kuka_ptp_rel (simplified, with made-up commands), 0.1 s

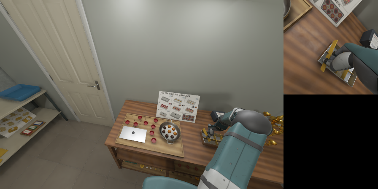R joints 31 52 87 34 -27, 524 -287 113, -51 -1 -86, 86 -10 -51, 0, tips 36 52 118, 22 48 122, 6 40 64. Torso joints 747. Base. Camera 24 191 890, 76 16 -63, 21 -98 0

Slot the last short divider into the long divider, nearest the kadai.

PTP_REL {A1 0.79, A2 2.20, A3 -3.19, A4 1.16, A5 1.27}
